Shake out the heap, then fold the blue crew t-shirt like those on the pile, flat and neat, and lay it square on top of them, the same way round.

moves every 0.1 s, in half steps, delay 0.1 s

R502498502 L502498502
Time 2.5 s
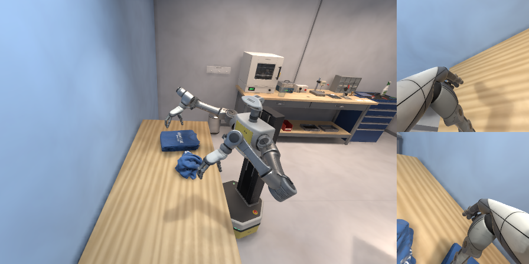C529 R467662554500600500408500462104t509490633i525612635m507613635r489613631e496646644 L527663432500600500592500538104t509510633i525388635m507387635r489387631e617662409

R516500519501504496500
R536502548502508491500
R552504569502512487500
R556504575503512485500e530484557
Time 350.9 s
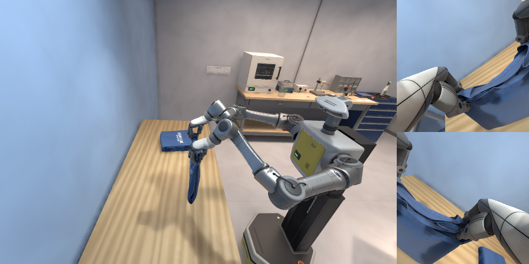C529 R504642482493600500401493493001t517544636i526560637m507561637r489553632e583625552 L508642431493600500599507507004t516464636i526446636m507444635r489447632e595627371

Rt505539482 Lt505461483 B509457505
Rt505539482 Lt505461483 B510452505
Rt505539481 Lt505461483 B511447505
Rt505539481 Lt505461483 B512443505
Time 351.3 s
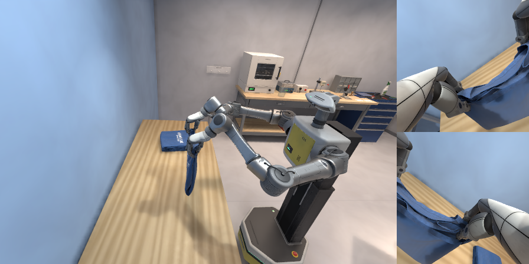C529 R498642500493600500401493491001t517544636i526560636m507561637r489553632e575625572 L502642449493600500599507509004t516464636i526446636m507444635r489447632e590627391

Rt505539482 Lt505461483 B513439506
Rt505540482 Lt505461483 B514436506
Rt505540482 Lt505461483 B515433507
Rt505540481 Lt505461483 B515431507
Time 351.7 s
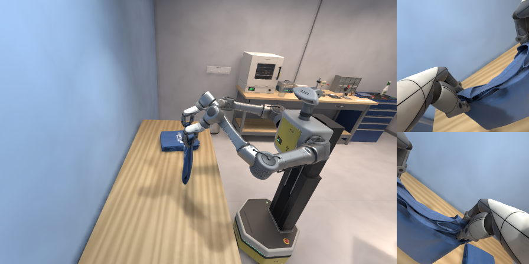C529 R489642523493600500401493490001t517544636i526560636m507561637r489553632e565625596 L495642471493600500599507510004t516464636i526446636m507444635r489447632e584627415

Rt505540481 Lt505461483 B515429507
Rt505540481 Lt505461483 B516426507
Rt505539481 Lt505461483 B516425508
Rt505539481 Lt505461483 B516425508
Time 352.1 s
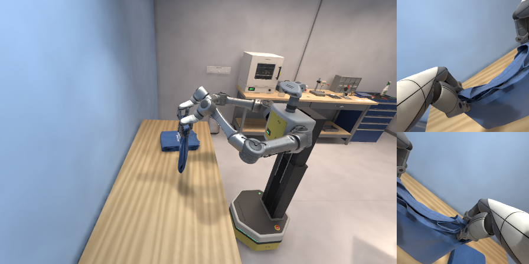C529 R480642548493600499401493487001t517544636i526560636m507561637r489553632e554625623 L486642497493600500599507513004t516464636i526446636m508444635r489447632e576627443

Rt505539481 Lt505461483 B516425507
Rt505540482 Lt505461483 B516425507
Rt505540482 Lt505461483 B516425507
Rt505540481 Lt505461483 B516427507
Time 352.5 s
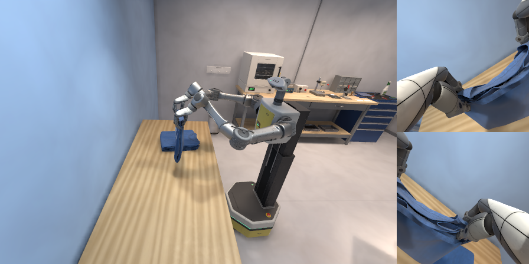C529 R469642574493600499401493485001t517544636i526560636m507561637r489553632e542625650 L477642523493600499599507515004t516464636i526446636m508444635r489447632e568627471

Rt505540481 Lt505461483 B516428507
Rt505540481 Lt505461483 B515431507
Rt505539481 Lt505461483 B514433507
Rt505540481 Lt505461483 B514436507
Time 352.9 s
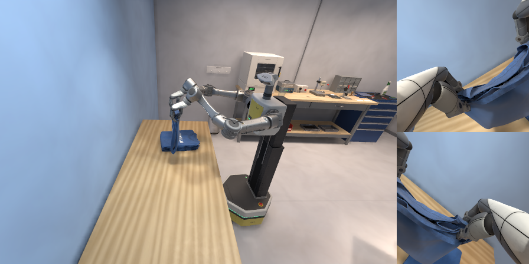C529 R459642595493600499402493484001t517544636i526560636m507561637r489553632e532625670 L468642544493600499598507516004t516464636i526446636m508444635r489447632e561627490

Rt505539481 Lt505461483 B513440506
Rt505540481 Lt505461483 B512444505
Rt505540481 Lt505461483 B511448505
Rt505540481 Lt505461483 B510453505
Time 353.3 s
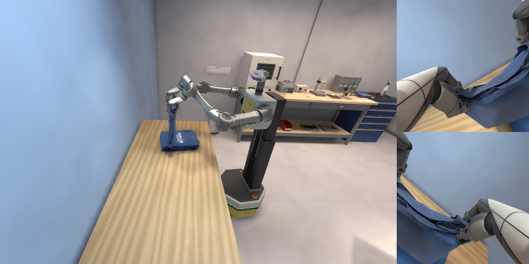C529 R449642618493600499402493482001t517544636i526560636m507561637r489553632e519625696 L459642567493600499598507518004t516464636i526446636m508444635r489447632e552627517

Rt505539481 Lt505461483 B509458505
Rt505539481 Lt505461483 B508464504
Rt505540481 Lt505461483 B507469503
Rt505540482 Lt505461483 B505474502
